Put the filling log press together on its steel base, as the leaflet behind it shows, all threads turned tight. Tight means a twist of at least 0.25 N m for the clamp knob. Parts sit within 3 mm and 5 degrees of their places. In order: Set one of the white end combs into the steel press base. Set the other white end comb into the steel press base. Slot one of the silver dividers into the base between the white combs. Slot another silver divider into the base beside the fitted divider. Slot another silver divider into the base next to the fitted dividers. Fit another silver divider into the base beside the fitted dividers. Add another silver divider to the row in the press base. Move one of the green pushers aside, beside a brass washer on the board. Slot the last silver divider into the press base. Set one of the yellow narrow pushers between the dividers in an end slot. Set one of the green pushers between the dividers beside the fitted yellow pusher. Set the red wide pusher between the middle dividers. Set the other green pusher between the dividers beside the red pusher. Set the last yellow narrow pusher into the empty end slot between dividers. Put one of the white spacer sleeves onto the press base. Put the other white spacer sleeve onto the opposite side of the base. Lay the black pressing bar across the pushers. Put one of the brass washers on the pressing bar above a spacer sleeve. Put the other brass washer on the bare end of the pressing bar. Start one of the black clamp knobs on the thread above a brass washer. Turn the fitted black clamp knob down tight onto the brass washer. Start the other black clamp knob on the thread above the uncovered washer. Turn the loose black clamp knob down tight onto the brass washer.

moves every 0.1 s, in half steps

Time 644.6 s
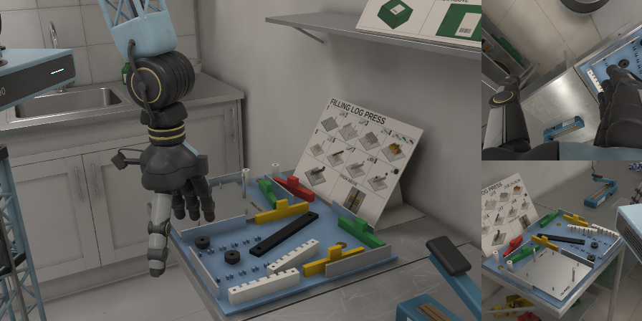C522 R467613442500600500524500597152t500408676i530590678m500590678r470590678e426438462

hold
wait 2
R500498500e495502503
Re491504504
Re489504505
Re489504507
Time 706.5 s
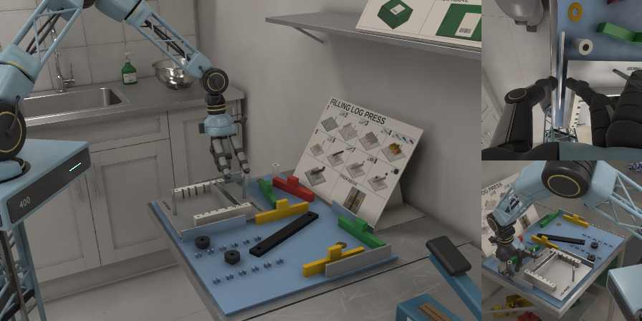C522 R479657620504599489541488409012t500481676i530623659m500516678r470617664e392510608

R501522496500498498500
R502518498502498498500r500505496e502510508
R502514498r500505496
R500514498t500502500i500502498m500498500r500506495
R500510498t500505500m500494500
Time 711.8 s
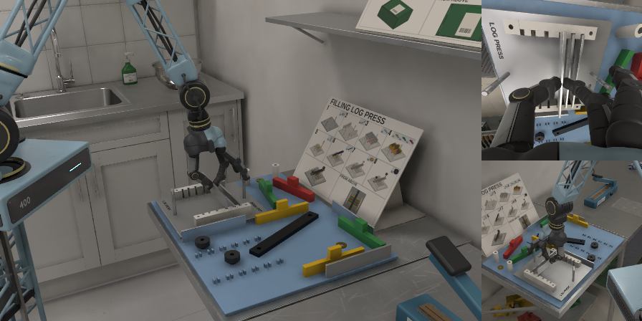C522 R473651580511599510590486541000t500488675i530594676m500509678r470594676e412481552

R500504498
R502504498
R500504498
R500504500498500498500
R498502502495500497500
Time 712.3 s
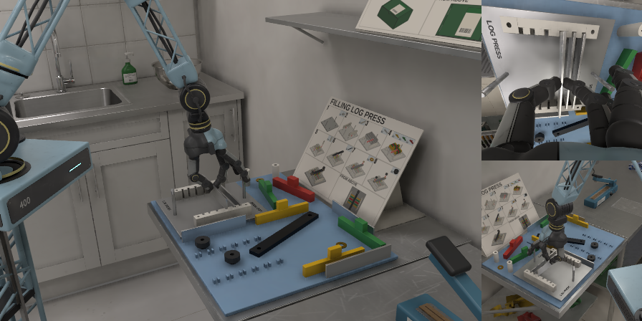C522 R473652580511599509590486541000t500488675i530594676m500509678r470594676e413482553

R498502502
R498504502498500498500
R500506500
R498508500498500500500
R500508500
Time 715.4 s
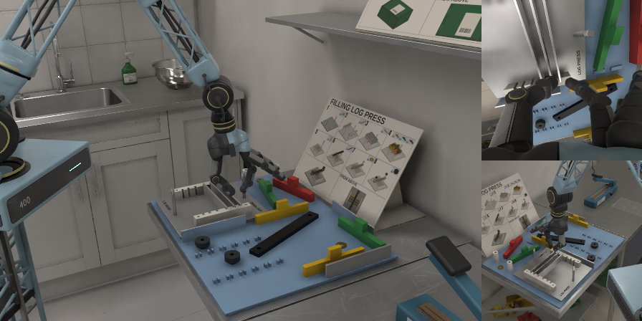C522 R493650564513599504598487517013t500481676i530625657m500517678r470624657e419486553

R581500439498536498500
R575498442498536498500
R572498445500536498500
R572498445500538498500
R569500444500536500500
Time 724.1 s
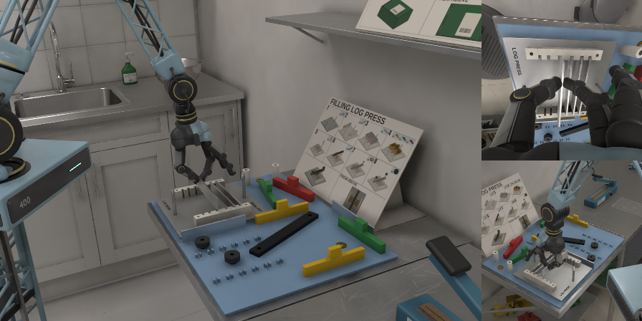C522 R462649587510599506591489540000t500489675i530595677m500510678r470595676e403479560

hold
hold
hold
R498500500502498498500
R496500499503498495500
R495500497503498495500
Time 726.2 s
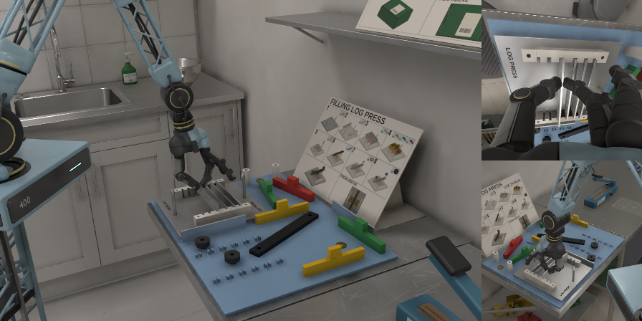C522 R462655587514599505590485542000t500489675i530595677m500510678r470595676e405482564

R500510500
R500510500m500454467
R500510498
R500510498
R500508500
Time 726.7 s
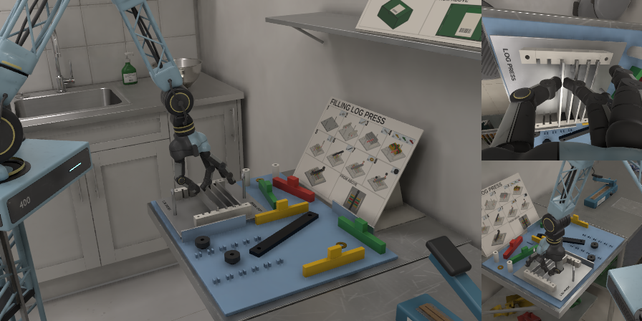C522 R462657587514599505590485542000t500489675i530595677m500510678r470595676e407484565

hold
hold
hold
R500500500t500514493m500474486
R500502500t500501500m500499500
Rt500499500m500501500
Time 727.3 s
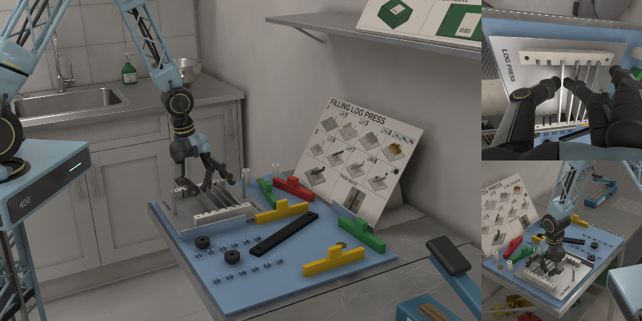C522 R462658587514599505590485542000t500488675i530595677m500511678r470595676e408484565

hold
Rt500500499
Rt500500499m500500499
Rt500496499i500502499m500505499r500502499
Rt500494500i500516492m500507500r500515492
Rt500494500i500520488m500507500r500520489
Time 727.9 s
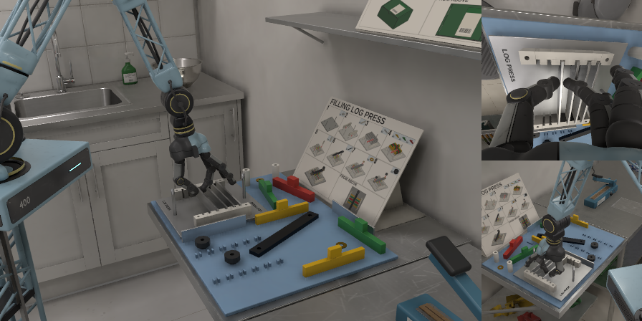C522 R462658587514599505590485542007t500483675i530600674m500513677r470599674e408484566

Rt500497501i500520487m500507501r500520488
R500496500i500515489r500515489
R500486500t500501500i500510492m500506502r500509492
R499472494500496500500t500501500m500506502r500505496
R498458480500482500500i500504497m500502501r500503497
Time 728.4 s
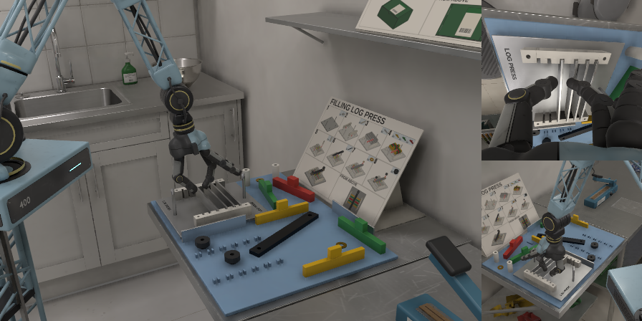C522 R462655587514599505589485543016t500481676i530622660m500520678r470619662e406482564

R498452462500468500500m500498500e481466441
R498462443500458502500m500497500r500505496e493470432
R498476435498452502500m500497500r500505496e503478430
R497486433498450502500e508484435
R498490435500448502500r500503497e510488443
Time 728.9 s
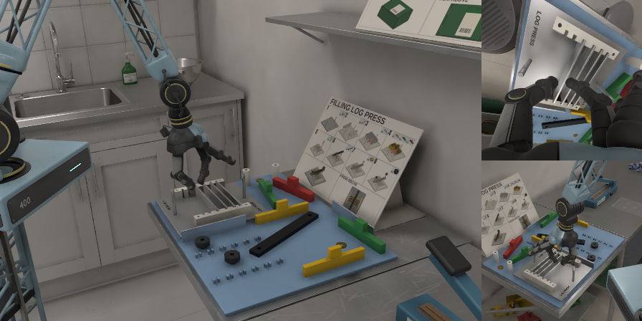C522 R461646573511599510566486573013t500481676i530625657m500517678r470623659e404475547

R496494437500448502500r500502498e510492453
R499498441498448502500e511496457
R497498441498446502500e514498454
R497500439498446500500
R496504437498446500500
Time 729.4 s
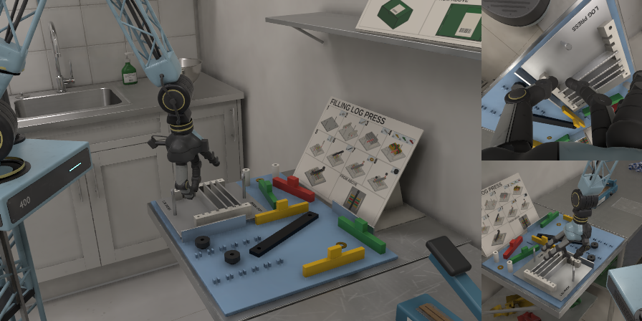C522 R460645559504599513528486595013t500481676i530625657m500517678r470624657e407474533

R495508433498444502500
R496510429498440502500
R496516429500444502500
R498524435500452500500
R497530449498462500500
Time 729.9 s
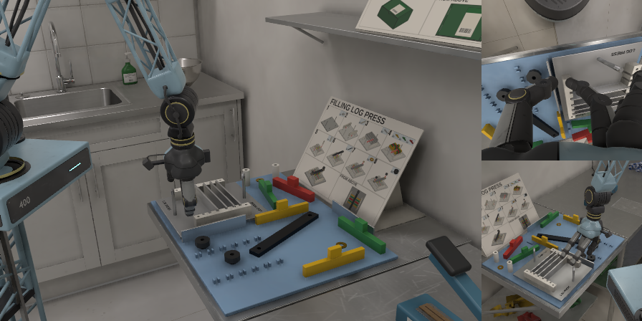C522 R459649539497599513473487595013t500481676i530625657m500517678r470624657e414476518

R497530468498474500500
R498526484498484500500
R500520492500492500500
R502512498500496500500
R500504500
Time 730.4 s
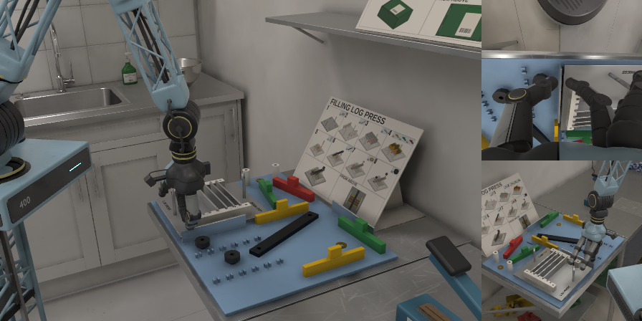C522 R459655534495599512459487590013t500481676i530625657m500517678r470624657e420480514

hold
hold
hold
hold
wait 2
R500510498
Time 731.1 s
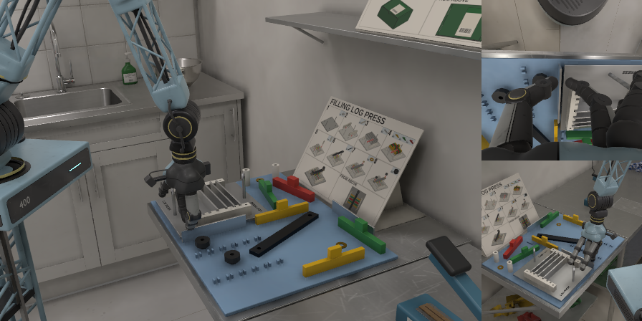C522 R459655534495599511459487590013t500481676i530625657m500517678r470624657e420480514

R498518498
R498520500500498500500
R498518500
R498516500
R500512500t500502500m500498500
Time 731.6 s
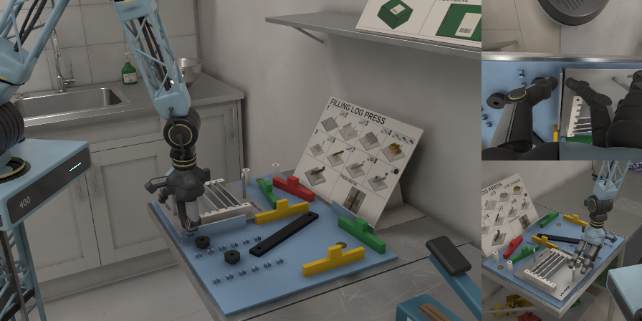C522 R458660534494599511459487590013t500481676i530625657m500517678r470624657e424483514

R500508500t500505500m500495500
R500506500m500495500
R500506500t500505500m500494500
Rt500505500m500494500
Rt500501500m500498499
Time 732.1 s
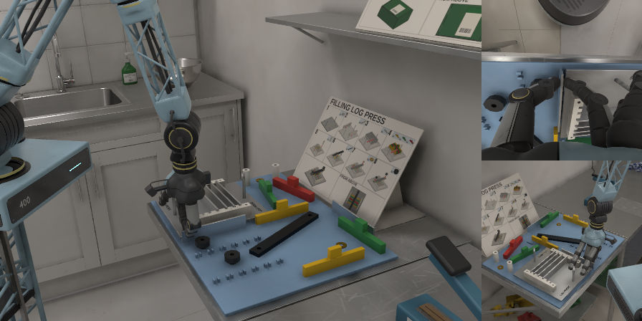C522 R458662534495599511458487590002t500486676i530625657m500512679r470624657e426484514

Rt500511495i500497503m500482491r500497503
Rt500521488i500493506m500466479r500493506
Rt500529483i500493506m500456470r500493506
Ri500492506r500492506
Ri500492506r500492506
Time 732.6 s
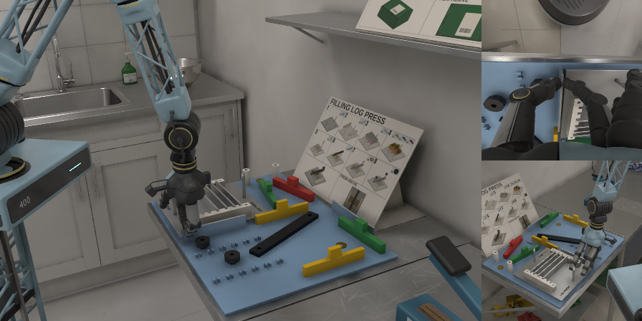C522 R458662534495599511458487590000t500489675i530617663m500510677r470617663e426484514

Ri500492506r500492506
Ri500492505r500492505
R500498500i500492505r500492505
R500488500i500492505r500493504e489492513
R500476500498502500500i500492505r500493504e474482514
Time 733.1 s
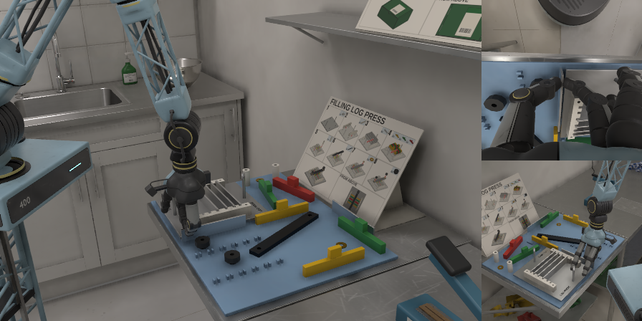C522 R458661534494599512458487590000t500489675i530605672m500510677r470605672e425483515

R499456504498510500500e457470512
R498440511500522500500i500497501r500495502e439460514
R497428531502538500500e426454529
R495426550500550500500i500499500r500497501e419456543
R496440564500556500500i500497501r500496501
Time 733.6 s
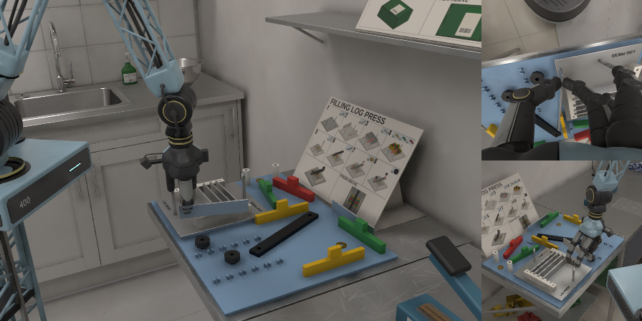C522 R458645540497599512483488598000t500489675i530599675m500510677r470597675e409473521

R496458566500556500500
R496474564500552500500i500497501
R496482564500550500500
R496486562500550498500
R497490560500548498500
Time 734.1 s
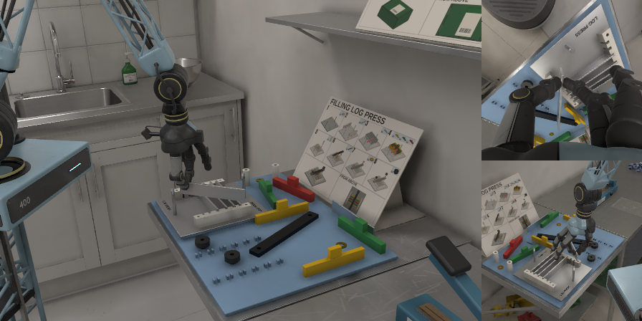C522 R457638558503599511532489594000t500489675i530595676m500510677r470594676e398470533

R495494559502546500500
R495496561502544500500
R495498561500544500500
R494500563500546498500e490506539
R494506567500546498500e498508535
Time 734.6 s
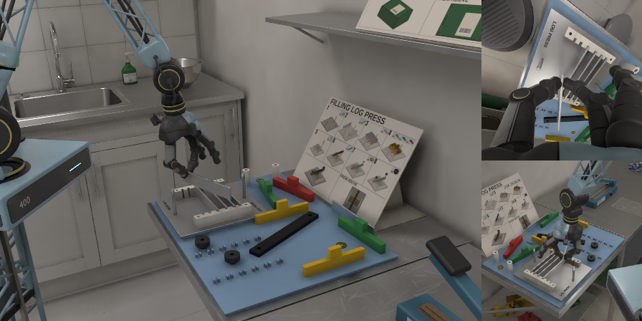C522 R455637574508599508568488572000t500489675i530595676m500510677r470594676e394470545

R497510570502546500500e501512543
R496520566502542500500e503518552
R494534557500536498500e510524561
R496540538500526498500e514526554
R498538517500516500500
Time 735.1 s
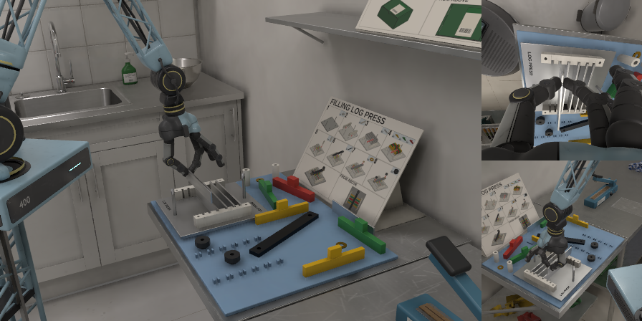C522 R455644590511599505589488544000t500489675i530595676m500510677r470594676e396475559

R500526502
R502514500
R500508500
hold
hold
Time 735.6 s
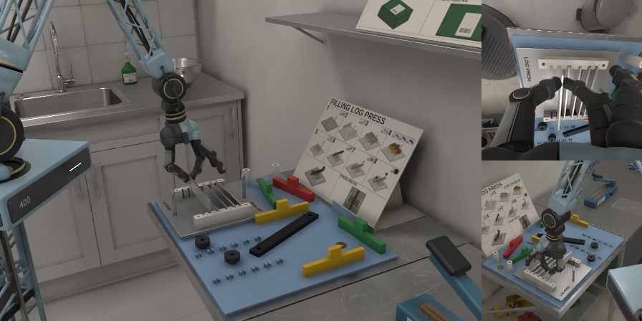C522 R455649590511599505590488542000t500489675i530595676m500510677r470594676e399478562

hold
R500498498500502500500
hold
hold
hold
R498500500
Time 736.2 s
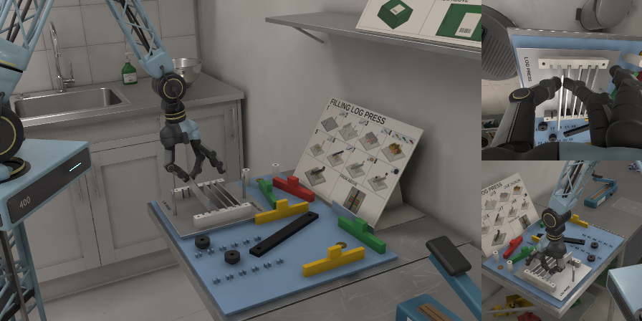C522 R455649590511599505590488541000t500489675i530595676m500510677r470594676e399478561

R498502500
R498504500502500498500
R500504500
R500504498
R500504500
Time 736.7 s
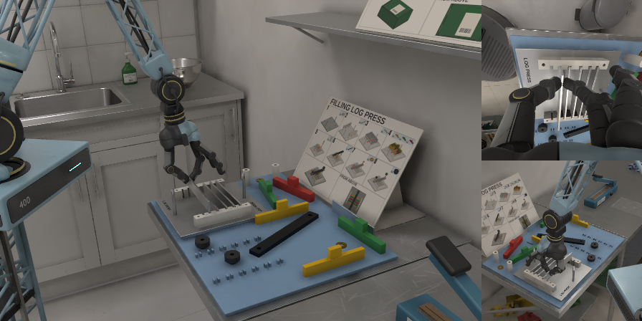C522 R454650590512599506590487541000t500489675i530595676m500510677r470594676e399478561

R500506498
R501504496
R501504496498500500500
R500506500496500499500
R498506502
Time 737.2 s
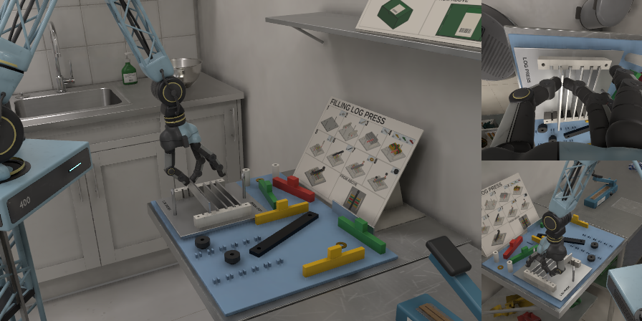C522 R454651590512599504590487541000t500489675i530595676m500510677r470594676e400479563

R498506502496500499500
R500506500
R498506502498500498500
R498506500
R498508500
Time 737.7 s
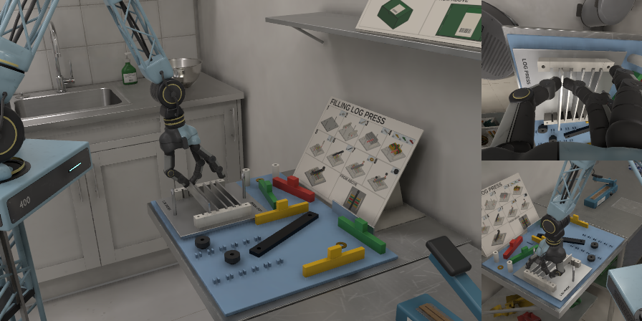C522 R454653590512599503590488541000t500489675i530595676m500510677r470594676e399480567

R500510500
R502510500
R500508500
R500508500
R500506500
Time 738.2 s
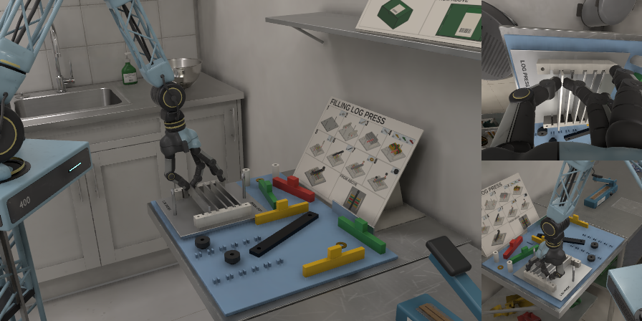C522 R454656590513599503590488541000t500489675i530595676m500510677r470594676e401482568

R500502498
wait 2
Rt500526485m500459473
R500500500t500513494m500478489
R500502500t500499500m500499500
Rm500501500
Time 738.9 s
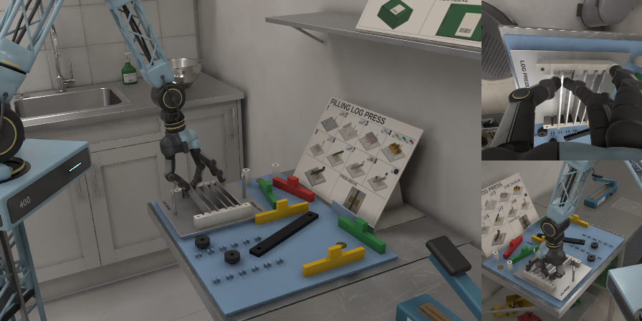C522 R454656590513599503590488541000t500487675i530595676m500510678r470594676e402482568

hold
Rt500500499m500500499
Rt500499499i500504498m500501499r500504498
Rt500496500m500504500
Rt500496500m500504500
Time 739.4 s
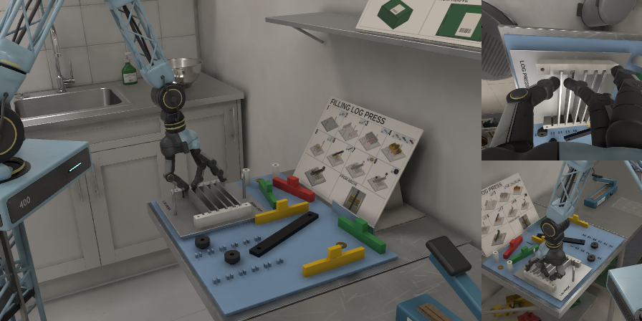C522 R454656590513599502590488541007t500484675i530598674m500514678r470597674e402482568

Rt500497500i500503499m500503500r500503499
Rt500499500
Rt500501500
R500496500
R500486500
R505476497t500500501i500505497r500506497
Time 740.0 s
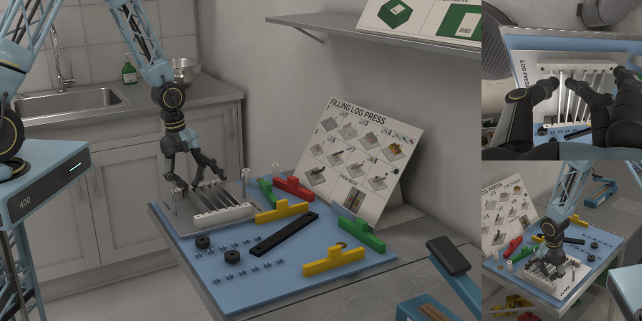C522 R454656590513599502590488541009t500483675i530601674m500516677r470600674e401482568

R520468487500506500500t500499501i500514491r500514492
R542468476500512500500t500495501i500516490m500504501r500516490
R568478464500520502500t500492501i500515490m500507501r500514490
R586488454500524502500t500489500i500511492m500510500r500511491
R593496450498528502500t500488500i500507494m500511500r500508494
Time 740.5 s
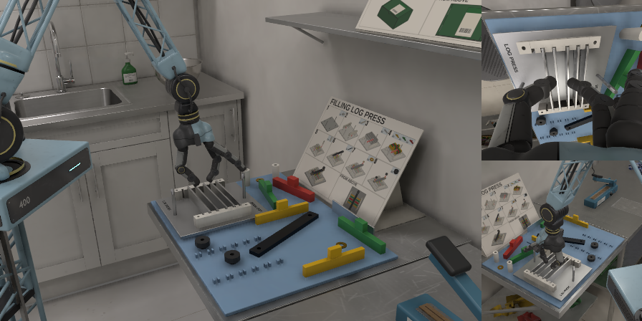C522 R468649583512599501595488529023t500476676i530621661m500522678r470619661e404481563

R593498450498532500500t500490500m500509500
R592500451500534500500t500494500i500502498m500505500r500503498
R591500451500536500500i500504497e544528505
R588500452500536502500e543530507
R582500455500536502500i500502498e543532507
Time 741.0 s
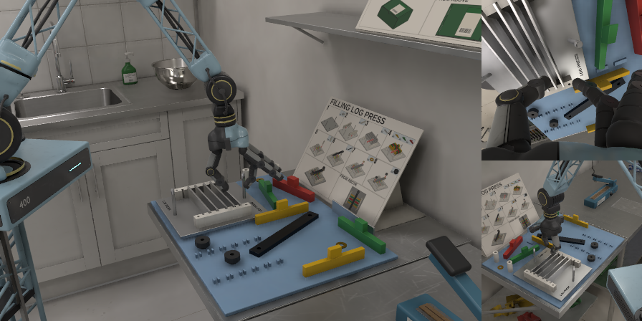C522 R490649571510599497600490501040t500467676i530623658m500531678r470625657e416488563

R582500455502536500500e542532503
R580500455502536500500
R578500456500536500500
R581500457500536500500
R581498457502536500500
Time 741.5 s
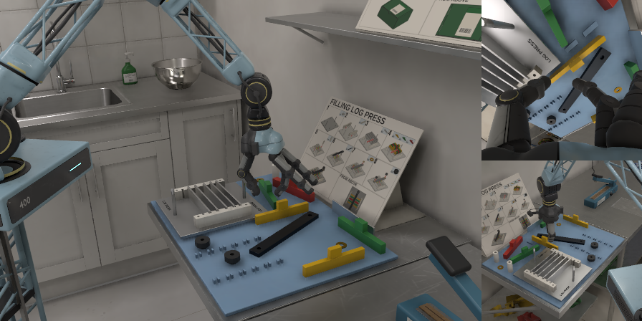C522 R514649558507600495593492464040t500467676i530625657m500531678r470625657e428498564

R581498457502536500500
R580500455502536500500
R582500455502536500500
R586500452502536500500
R588500452502536500500
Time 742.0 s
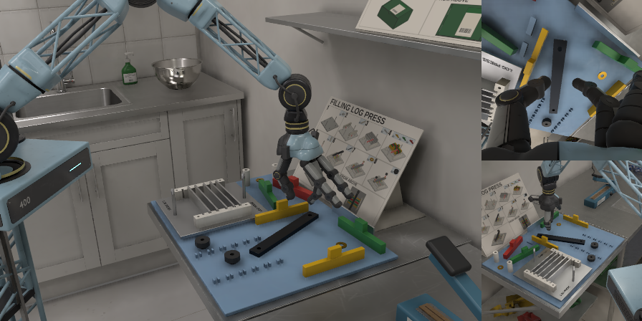C522 R534649547504600495578494438040t500467676i530625657m500531678r470625657e441510561

R590500453502534500500e554564486
R592500453502532500500
R592500451502530498500
R586502452502526498500
R571504460502520498500
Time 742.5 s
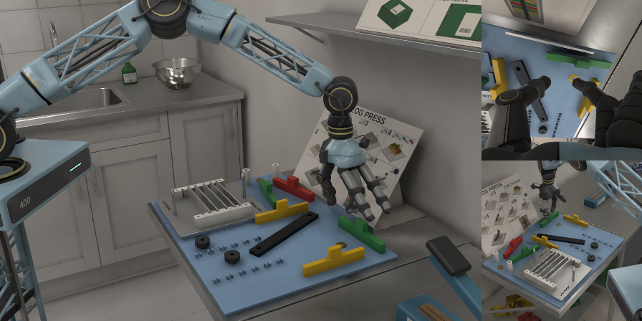C522 R560649533502600495553495416040t500467676i530625657m500531678r470625657e456529554

R555506471502514498500
R538508479502510498500
R526510486
R513510493500502500500
R506508499500502500500
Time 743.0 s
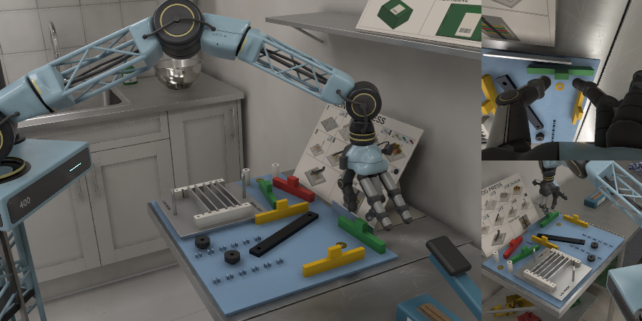C522 R570651528501600496546496411040t500467676i530625657m500531678r470625657e463538548

hold
R500500498
hold
hold
hold
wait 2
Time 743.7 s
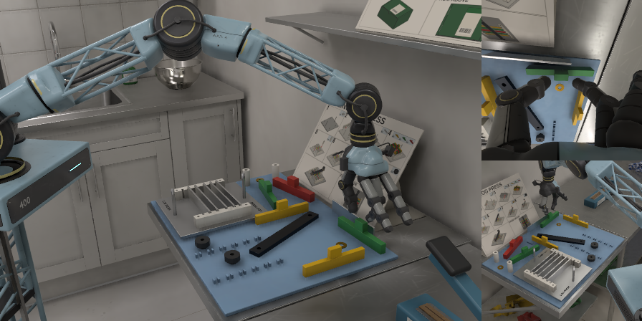C522 R570652528502600496545496411040t500467676i530625657m500531678r470625657e463539548

R500510500
R500522498
R500526498
R500520498
R500516500
